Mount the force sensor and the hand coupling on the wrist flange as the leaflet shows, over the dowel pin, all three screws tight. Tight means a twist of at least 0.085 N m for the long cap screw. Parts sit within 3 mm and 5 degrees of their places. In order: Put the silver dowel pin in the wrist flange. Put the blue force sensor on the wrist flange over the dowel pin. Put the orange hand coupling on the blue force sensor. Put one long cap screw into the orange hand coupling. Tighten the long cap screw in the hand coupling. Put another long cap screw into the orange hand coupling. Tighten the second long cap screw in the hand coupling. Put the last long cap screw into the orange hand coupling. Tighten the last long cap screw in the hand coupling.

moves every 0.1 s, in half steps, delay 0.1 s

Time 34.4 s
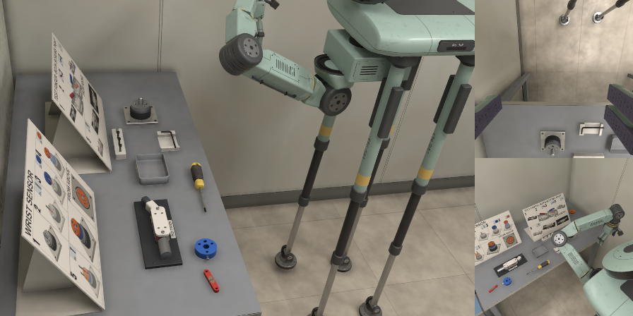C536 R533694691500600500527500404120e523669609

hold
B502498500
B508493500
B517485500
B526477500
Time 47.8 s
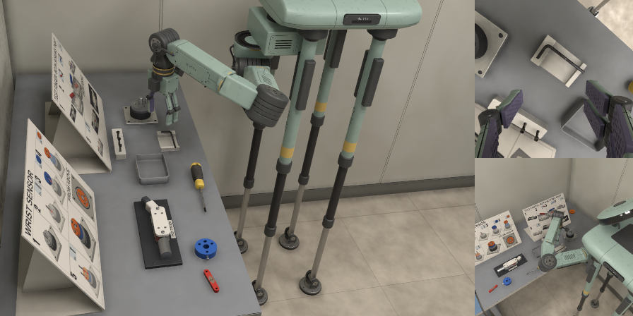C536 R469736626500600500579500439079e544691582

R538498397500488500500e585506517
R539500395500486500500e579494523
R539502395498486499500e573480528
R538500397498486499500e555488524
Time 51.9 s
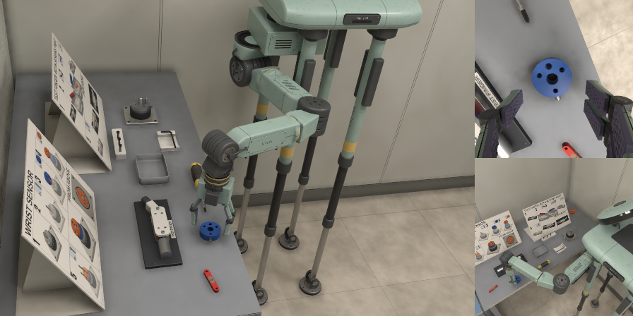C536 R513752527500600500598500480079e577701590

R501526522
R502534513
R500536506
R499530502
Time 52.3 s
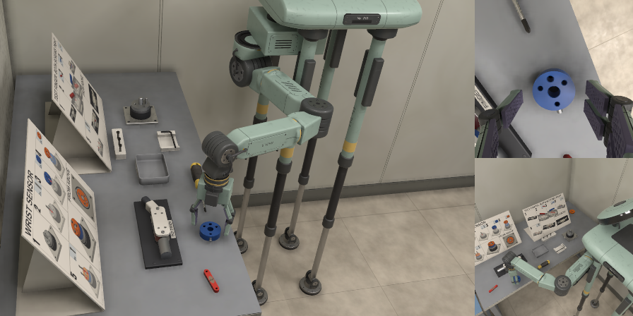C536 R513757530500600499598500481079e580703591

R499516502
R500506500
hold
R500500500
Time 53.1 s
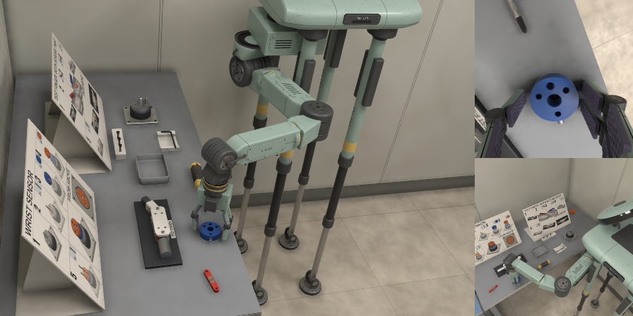C536 R513761531500600500598500481067e581705591

hold
hold
hold
R500500500500500500491
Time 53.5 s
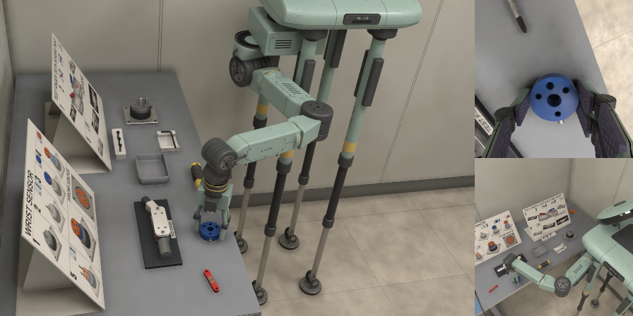C536 R513761530500600500598500481057e581705591

hold
hold
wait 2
R500480500
R500460500
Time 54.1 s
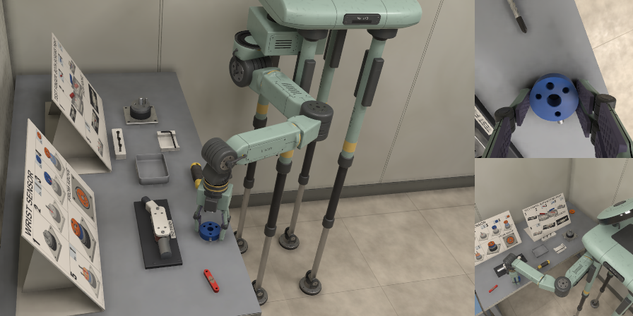C536 R513761530500600500598500481057e581705591

R499434502
R496420505
R489408519501504498500
R480412540503506499500
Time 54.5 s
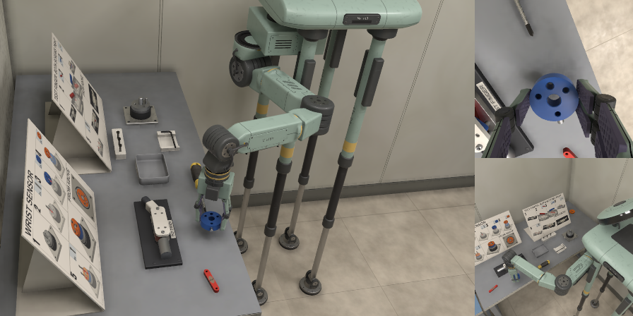C536 R513749531500600499598500481057e580699591

R468434567500512500500
R460462585500518500500e513456517
R453486598502524501500e511460517
R453496598502526501500
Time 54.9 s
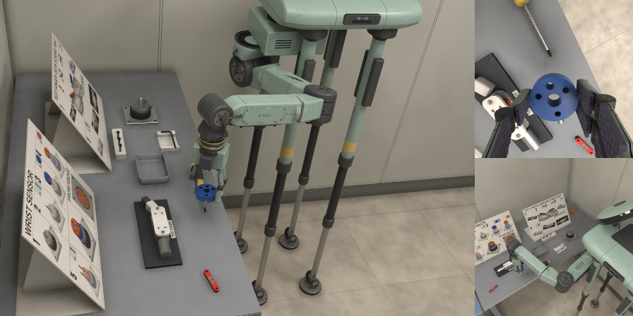C536 R507736543500600499596500473057e581690593

R452500600502530501500
R452500600502532501500
R449500603502534501500
R449500603503536499500
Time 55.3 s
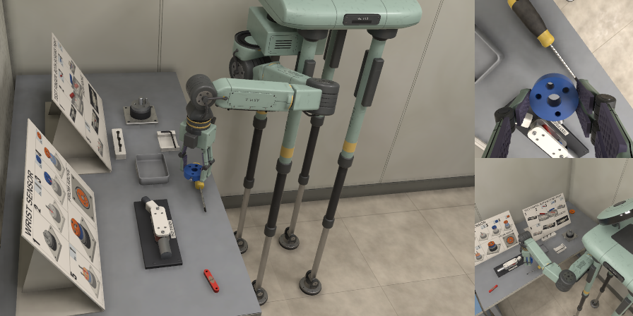C536 R497735563500600499589500454057e581687595

R452500600503536499500
R453500598502538501500
R451500599502538501500
R450500601502538501500
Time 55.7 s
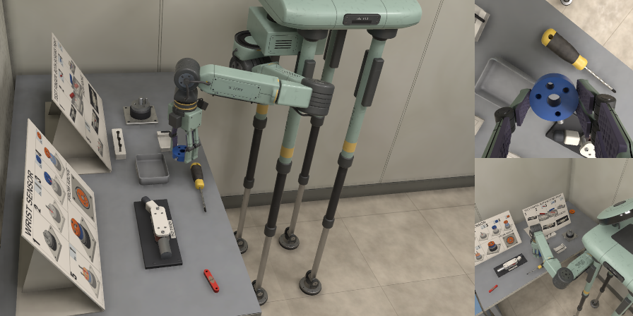C536 R487735584500600499574499433057e576687592

R450500599502538501500e448490480
R452500600502540501500e439486481
R452498600502538501500
R451500599502536501500
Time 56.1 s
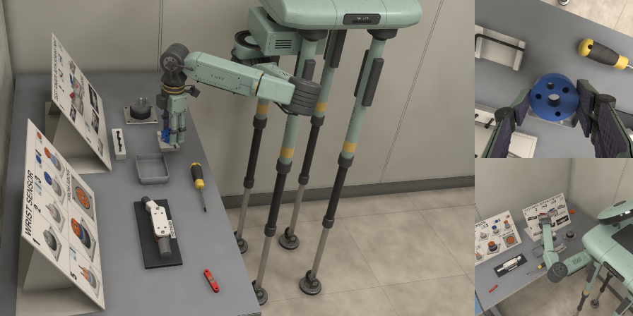C536 R477735605500600500552499415057e565684588

R450500601502536501500
R452500600502534501500
R453498598502532501500e398498490
R452498600502532501500e391498496
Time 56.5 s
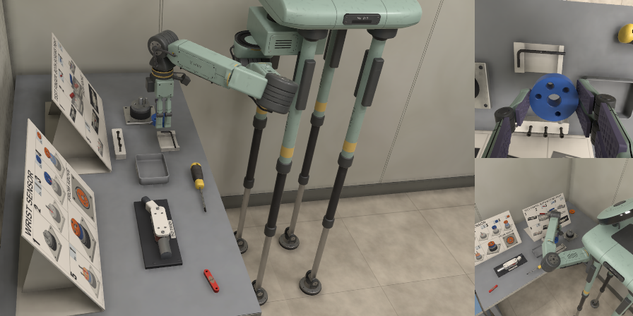C536 R467735626500600500529500404057e547682584

R451500597500528500500
R451500597500526500500
R450500599502522501500
R453500598501516503500
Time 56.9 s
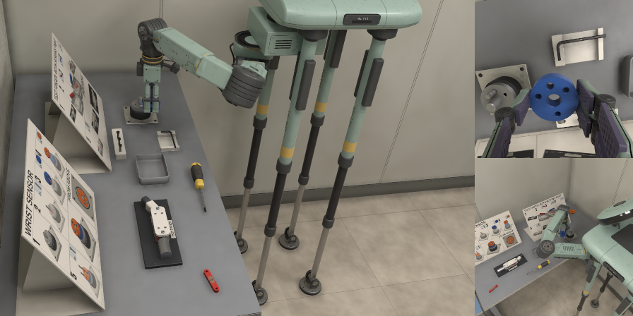C536 R458735646501600499509499400057e523680586

R459504587501508503500
R464508574e419498531
R474518550e442512520
R486524529
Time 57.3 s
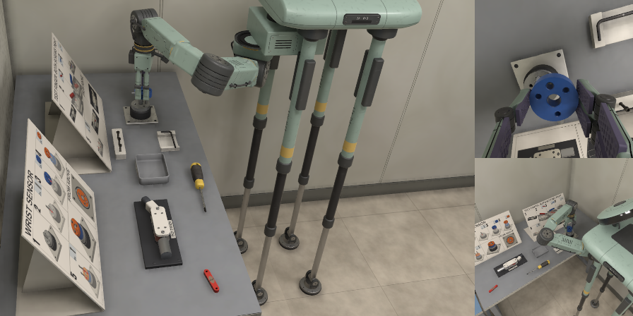C536 R449736665500600500501500400057e503677592

R494518511
hold
hold
R500498500
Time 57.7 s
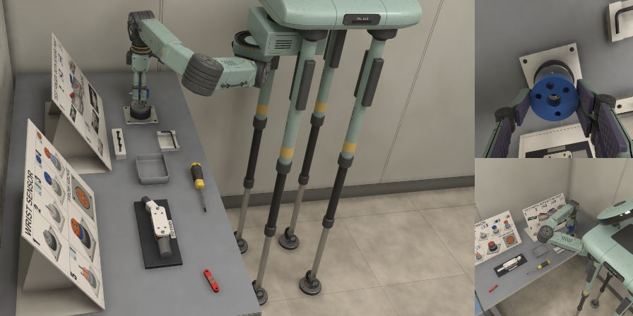C536 R447740668500600500501500400057e498679594

hold
R500504500
R500508500
R500510500
R500510500
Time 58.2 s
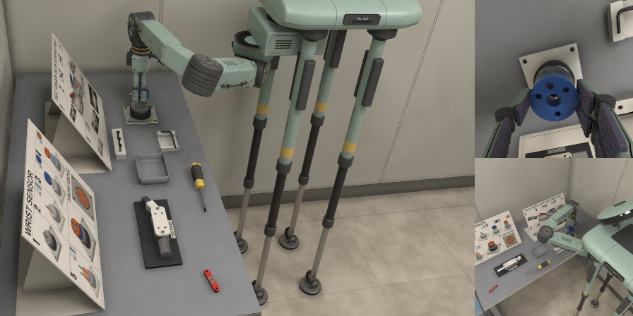C536 R447741669500600500501500400057e498680594

R500510500
R500510500
R500510500
R500510500
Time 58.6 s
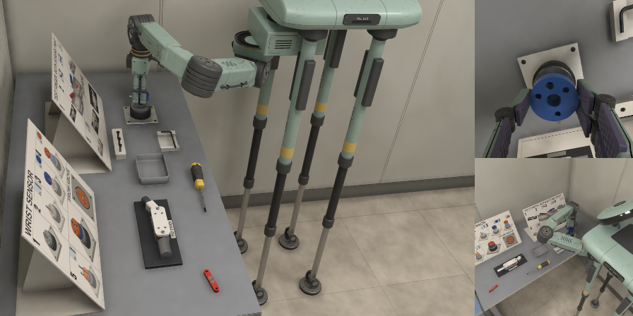C536 R447743669500600500501500400057e498681594

R500510500
R500510500
R500510500
R500510500
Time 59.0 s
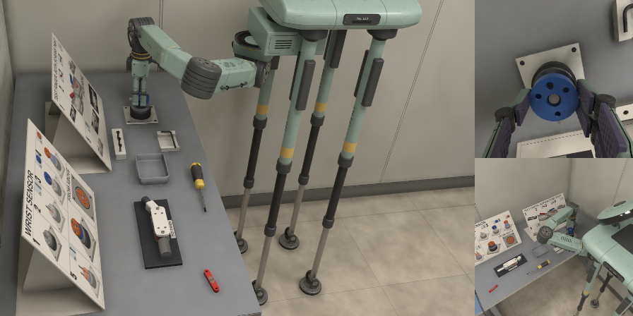C536 R447745669500600500501500400057e497682593

R500510500
R500510500
R500510500
R500508500
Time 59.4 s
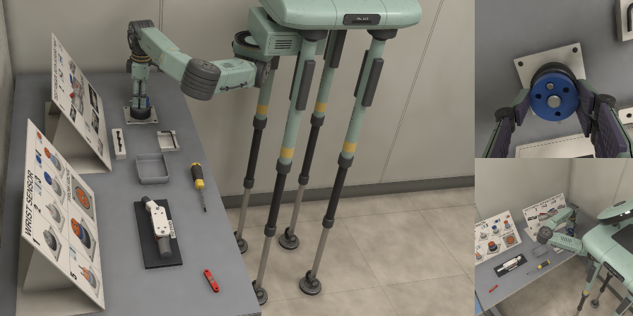C536 R447747669500600500501500400057e497683593

R500506500
hold
hold
R500500500
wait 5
R500500500500500500521
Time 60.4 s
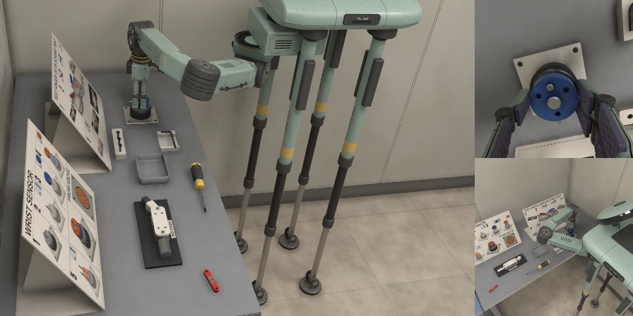C536 R447748669500600500501500400057e497683593

hold
hold
hold
hold
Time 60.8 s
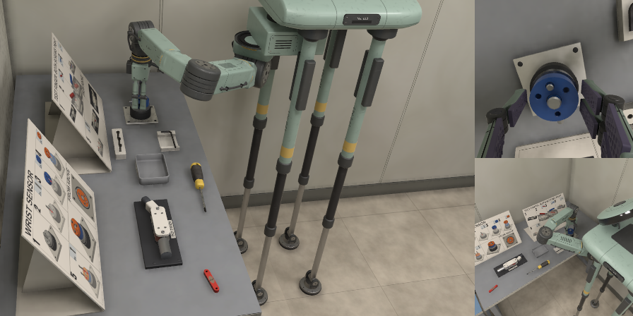C536 R447748669500600500501500400073e497683593

hold
hold
R500498500
R500488500
R500470500
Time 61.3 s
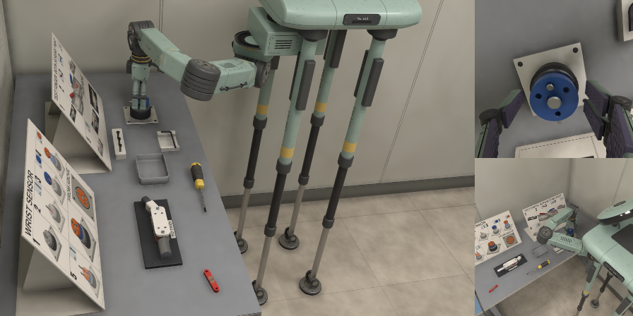C536 R447748669500600500501500400078e497683593

R490454509
R472446526
R448456545
R428474560
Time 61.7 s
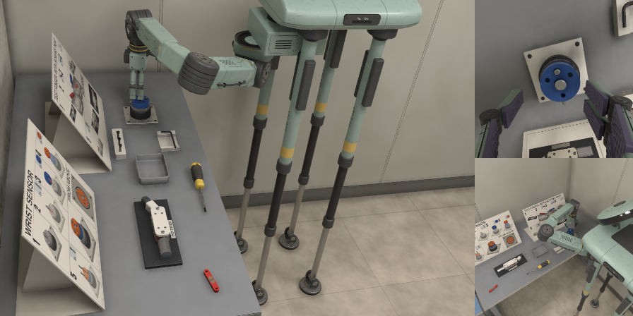C536 R443738672500600500501500400078e495679596

R417490568
R415496572
R415500574
R415502574
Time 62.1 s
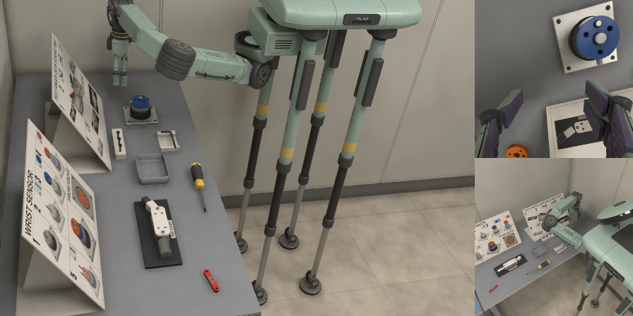C536 R427736686501600500501500400078e478677609

R411502573
R412502569
R407502565
R401502554
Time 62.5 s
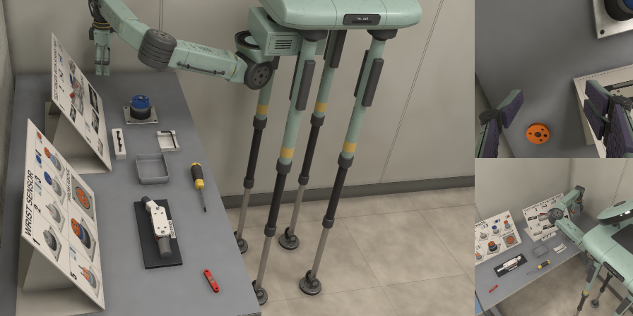C536 R409736701501600500501500400078e464679626

R395502540499500502500
R392502524
R394514512
R396534506
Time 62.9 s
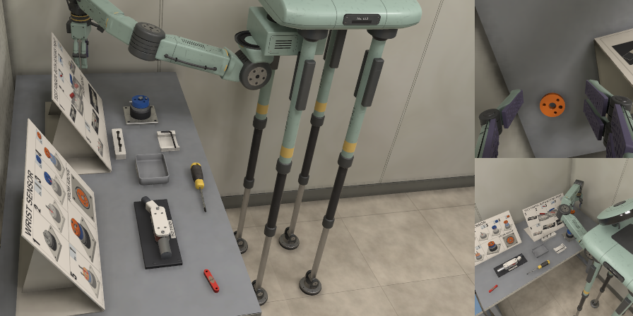C536 R387736708502600500501500400078e454683645

R419556501
R449572499
R478572497
R492562497
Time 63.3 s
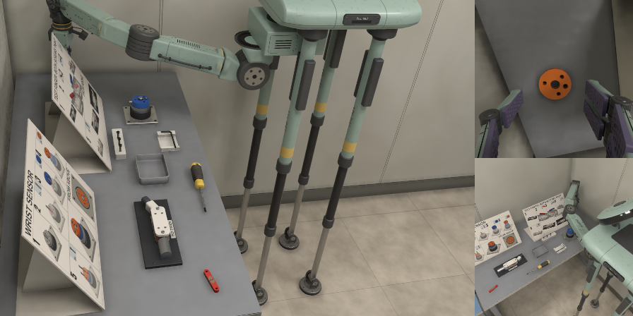C536 R374748709501600500501500400078e449691660

R497540497
hold
R500504500
hold
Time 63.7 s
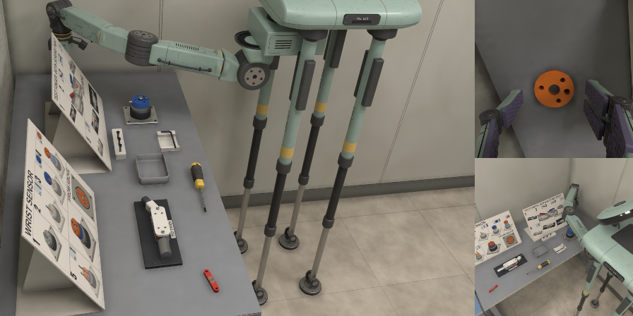C536 R373755708500600500501500400078e448696659

hold
R500512500
R500526500
R500534500
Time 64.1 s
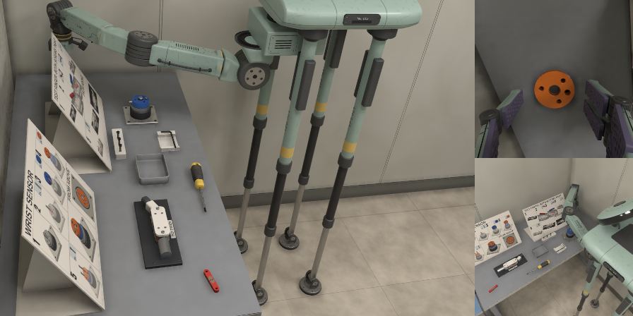C536 R373756709500600500501500400078e448696658

R500530500
R500518500
hold
hold
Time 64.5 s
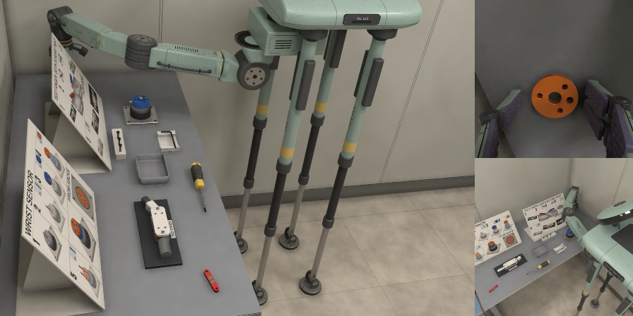C536 R373761709500600500501500400078e448699658

hold
R500500500500500500472
hold
hold
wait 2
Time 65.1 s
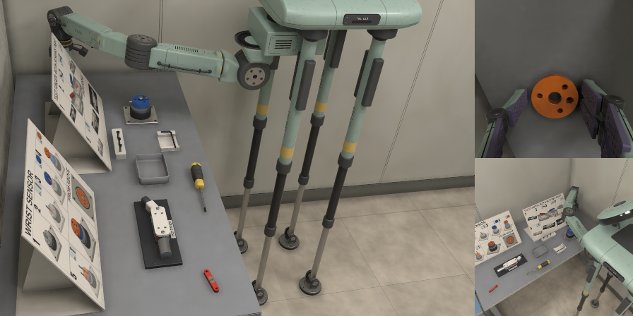C536 R373761709500600500501500400064e448699658

hold
hold
R500500500500500500491
hold
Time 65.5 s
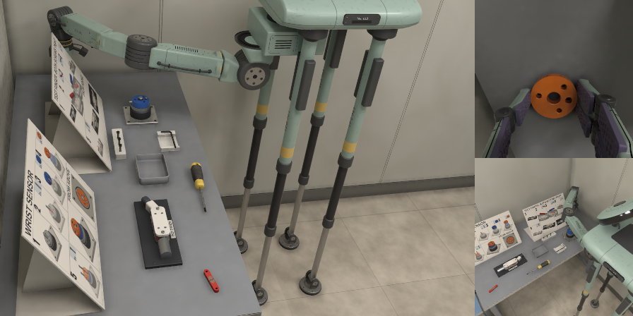C536 R373761709500600500501500400057e448699658

hold
hold
hold
R500480500
R500458500
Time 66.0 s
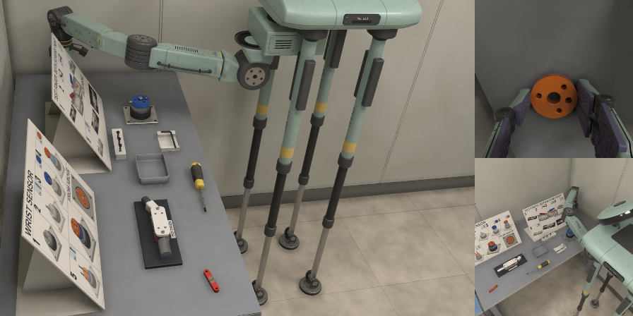C536 R373761709500600500501500400057e448699658

R500432500
R505420498500494500500
R521410495500476500500
R542410489500458500500
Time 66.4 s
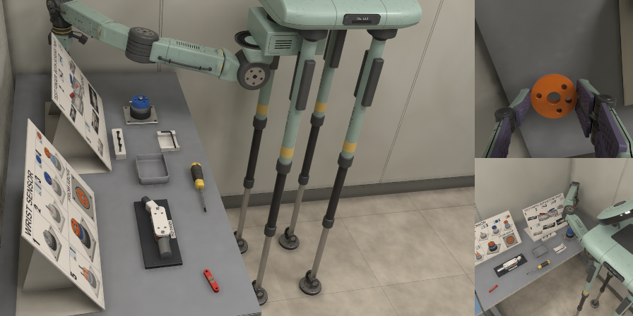C536 R374747708500600500504500400057e448693659

R570434480500440500500e529442430
R592466473501430498500e539448408
R601490465501422498500
R606496459501414496500e547474402
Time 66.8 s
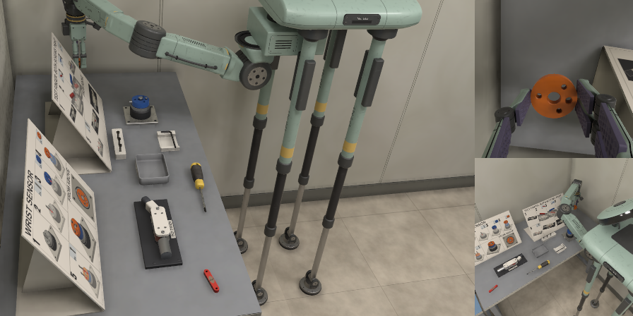C536 R389736704499600500546500411057e454682645

R604500452501412496500e550488405
R599502446501410496500e551502408
R597502441501408498500e554504411
R596500438501408498500e565498412
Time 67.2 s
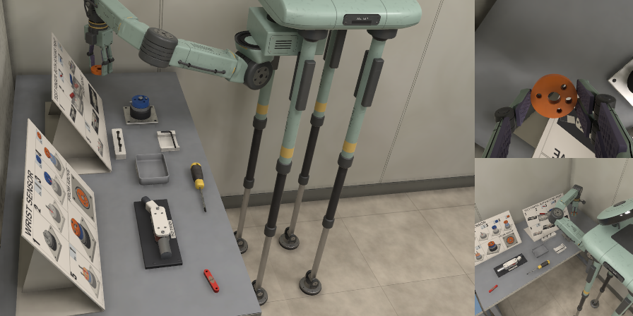C536 R410735694499600500589501455057e465678626

R592500437501414498500e564508419
R592502437501420498500e571504425
R593502433501426498500
R592502437501438496500e580500435
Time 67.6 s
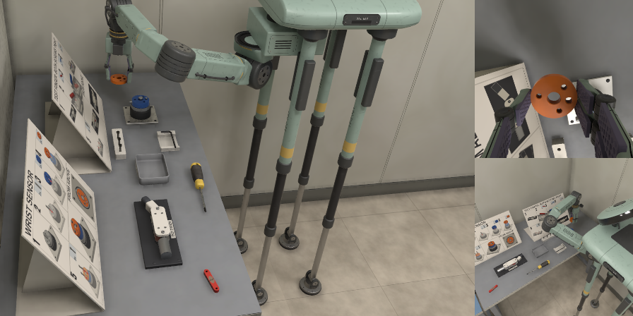C536 R428735681499600500599501513057e478678608

R584504442501456496500e570524440
R570510452499474497500e557528452
R550520467499488497500
R530526481
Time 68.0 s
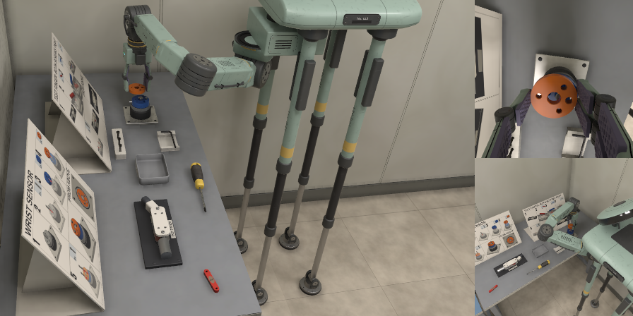C536 R444737670499600500592501540057e494681596

R513520492
R503508497
hold
hold
R500502500
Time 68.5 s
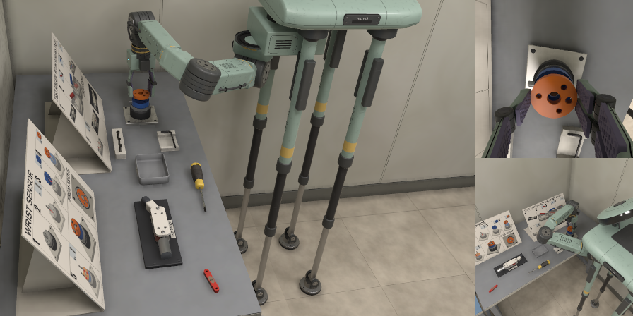C536 R447740668500600500592500540057e497683593

R499506502500498500500
R499510502
R500510500
R500510500
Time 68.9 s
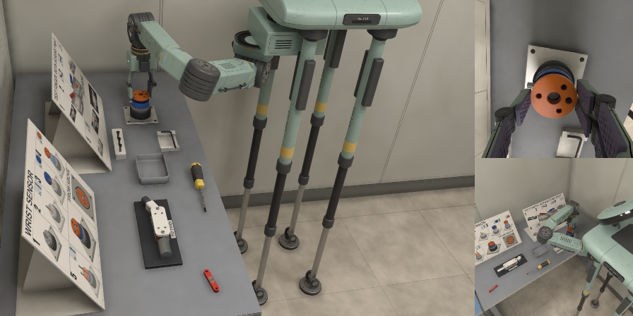C536 R447741669500600500591500541057e496683593

R500510500
R500512500
R500510500
R500508500
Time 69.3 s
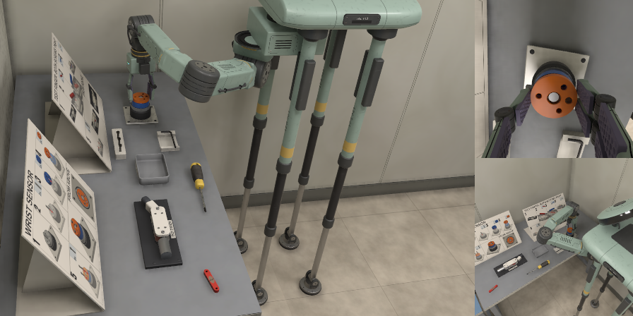C536 R447744669500600500591500541057e496684593

hold
R500500500
hold
hold
hold
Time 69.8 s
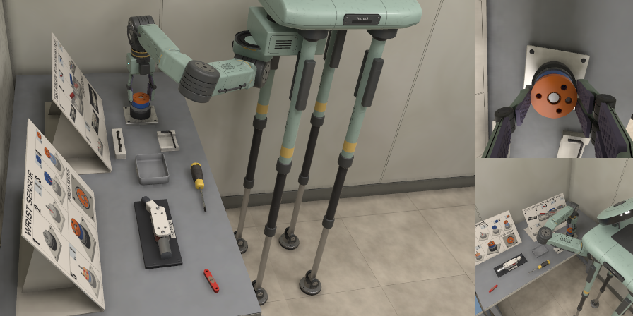C536 R447744669500600500591500541057e496684593

hold
hold
R500500500500500500514
hold
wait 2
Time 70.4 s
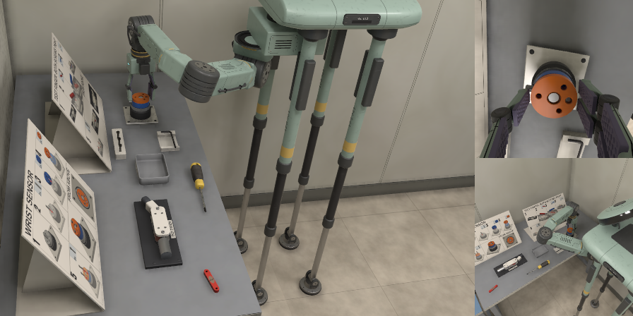C536 R447744669500600500591500541065e496684593

hold
hold
R500498500
R500492500
R500482500
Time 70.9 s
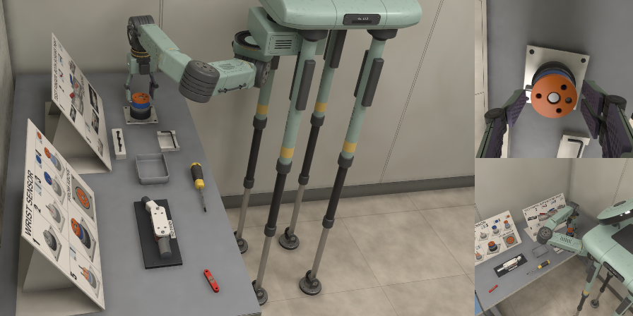C536 R447743669500600500591500541071e496684593

R500474500
R500468500501500503500
R500476500
R500488500500500500500
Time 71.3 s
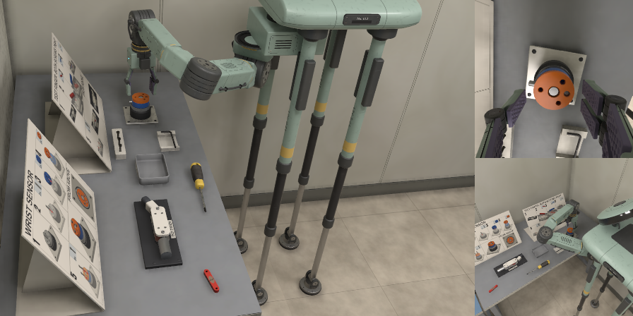C536 R447738669499600500591501541071e497682593

hold
hold
R496496482500500500460
R490492461500498500460
